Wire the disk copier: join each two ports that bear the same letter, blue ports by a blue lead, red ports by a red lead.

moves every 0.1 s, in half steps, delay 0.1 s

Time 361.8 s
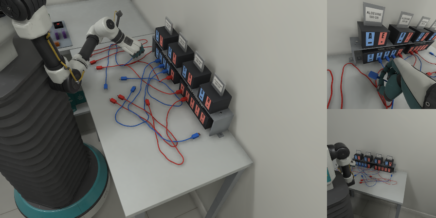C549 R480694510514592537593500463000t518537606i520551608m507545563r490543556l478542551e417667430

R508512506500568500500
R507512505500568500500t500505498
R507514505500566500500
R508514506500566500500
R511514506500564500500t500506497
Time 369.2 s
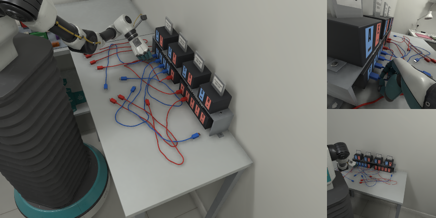C549 R498705517547588510538490408000t515538606i519551609m507545563r490543556l478542551e428650467

Rt503493502i499511499m499500507r500496507l500499506
Rt502491503i498512500m500500506r500498507l501498507
Rt501493501m500501504
R499498499t500498499i499503500m500500502r500501503
Rm500500502l500500501
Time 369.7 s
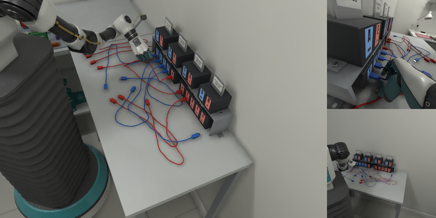C549 R498705517547588510538490408009t518530608i518564608m506544571r490540564l479539559e428650467

R497494497r500500501
R490478495
R482458492500498500500m500499501
R465442486500490500500
R454440480500480500500
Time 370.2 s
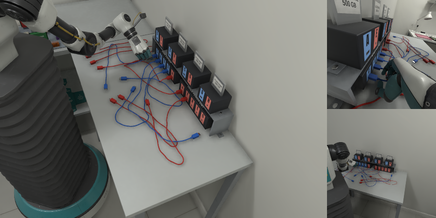C549 R496701516547588510538490408009t518530606i518564608m506544573r490540566l478539560e427652465

R460458483500462500500m500500501
R476478492500448500500
R487492498499438501500
R490494501500434503500
R491494502500434503500
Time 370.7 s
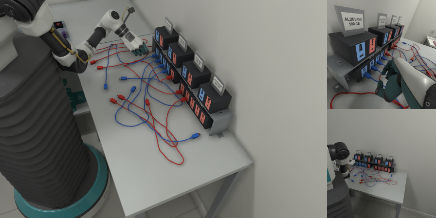C549 R489693514540588525567491426009t518530606i518564608m506543574r490540566l478539560e420662448

R490494501501436501500
R490492501500436500500
R489494502500436500500
R490492504499434501500
R491494505499436501500
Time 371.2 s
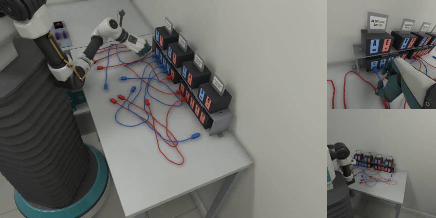C549 R486692515519589542596492474009t518530606i518564608m506543574r490540566l478539560e421667429

R491494505499436501500
R491494505499436501500
R491492505499434501500
R491494505499436501500
R491494505499440501500
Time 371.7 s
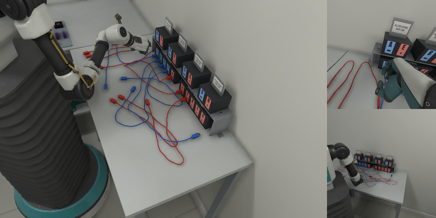C549 R483691517493590544596493529009t518530606i518564608m506543574r490540566l478539560e434664414

R493494507499448501500
R493494507499460501500
R494496505500472500500
R496496501500486500500
R497498500
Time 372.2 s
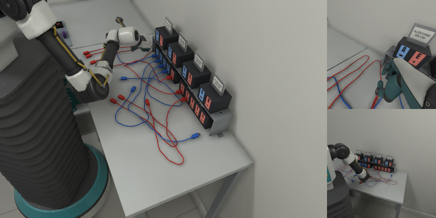C549 R481691518476590536576494564009t518530606i518564608m506543574r490540566l478539560e447658408

hold
hold
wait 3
R500498503
hold
hold
